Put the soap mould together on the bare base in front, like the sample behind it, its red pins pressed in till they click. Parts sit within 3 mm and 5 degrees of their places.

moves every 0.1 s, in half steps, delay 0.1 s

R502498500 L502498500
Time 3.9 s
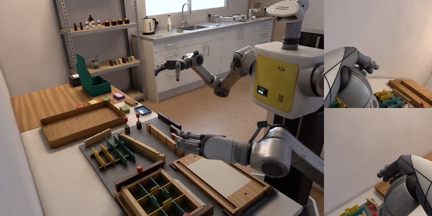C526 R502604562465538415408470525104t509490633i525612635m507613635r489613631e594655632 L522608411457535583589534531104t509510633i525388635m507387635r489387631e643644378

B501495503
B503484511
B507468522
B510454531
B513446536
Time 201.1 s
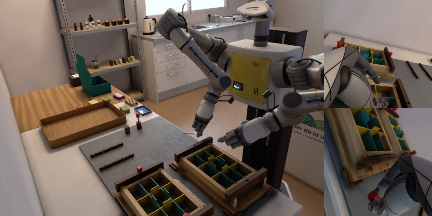C526 R535647486473595512459500409004t516536634i517566636m507547573r489545565e508531526 L551624435444562556571500571018t515472634i516423636m507453580r489457571e672562396

R488432485487510472500e466456595
R486440482483510468500
R486452482483510468500
R486462482483510468500t502509498i501492498
R486468480481510468500t502507498i501493498
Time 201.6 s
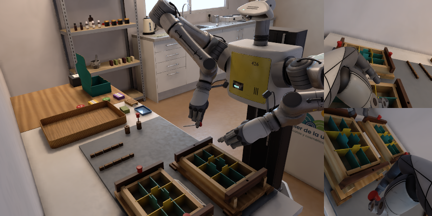C526 R533633481497600502452500412004t516536634i517566636m507547573r489545565e498525549 L551624435444562556571500571018t515472634i516423636m507453580r489457571e672562396

R488474483479510468500
R486476482479510470500
R486480482479512470500t502508498
R488482483479512470500t502507498
R488484483477510469500
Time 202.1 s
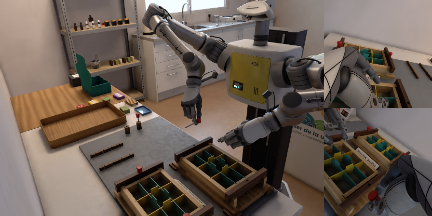C526 R531627475524596484444500417004t516537634i517566636m507547573r489545565e488533564 L551624435444562556571500571018t515472634i516423636m507453580r489457571e673562396

R488486483477510471500e471544543
R488490485477510471500e474548537
R490492485477510471500
R488492483475510471500
R488494483475512473500
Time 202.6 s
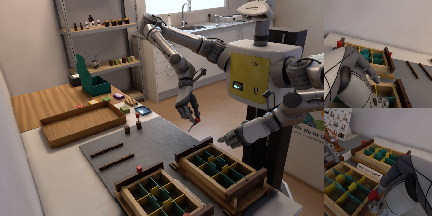C526 R529624469545582464437500422004t516536634i517566636m507547573r489545565e481546574 L551624435444562556571500571018t515472634i516423636m507453580r489457571e673562396

R490498483475512473500t502508498
R492498483475510473500t502509498i501492498
R492500483473510473500t502510498i501491498m500500499r500500499
R490500485473510475500i501490498m500500498r500500498
R492502485474510477500i502489497m500500497r500501497
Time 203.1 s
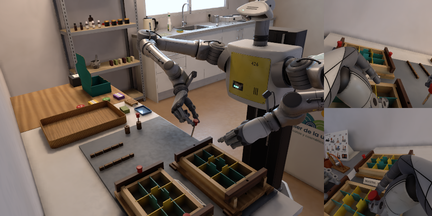C526 R526623463557559443430500429004t516537634i516567637m507547573r489545565e475569582 L551624435444562556571500571018t515472634i516423636m507453580r489457571e673562396

R494504485476510479500
R497510490484508484500m500501498r500501498e496596516
R496514496491504491500e501572512
R498510500494502497500t503509497i501491497e501538506
Rt502507498i500493498m500500501r500499501e500518504
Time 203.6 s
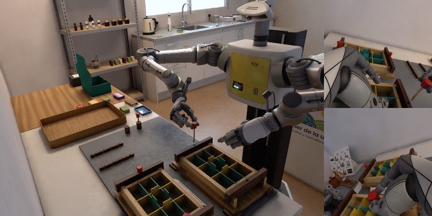C526 R525624460561543433426500433004t516537635i517566636m507548570r489546561e474588586 L551624435444562556571500571018t515472634i516423636m507453580r489457571e673562397

Rt502507498m500499502r500499502
Rt502507498m500499503r500499503
Rt502507498i501493498
hold
R502498502
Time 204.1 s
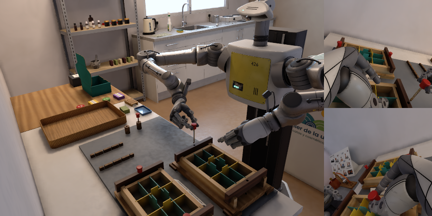C526 R525624460560542432426499433004t516537634i516566636m507547573r489545564e474589586 L551624435444562556571500571018t515472634i516423636m507453580r489457571e673562397

R504498502
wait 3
R502502502500500498500
R502506502498500498500e502520502
R502508502e504530502
R500506502e504528502
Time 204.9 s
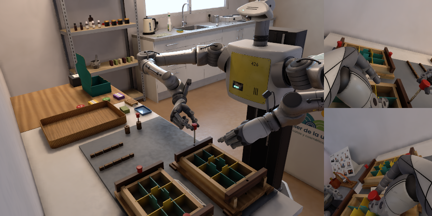C526 R525625459561541432426499433004t516537634i516566636m507547573r489545564e475592586 L551624435444562556571500571018t515472634i516423636m507453580r489457571e673562396

R500506502e502522504
R500508502e504526502
R500508502e504524502
R500508504e504522504
Re502510502
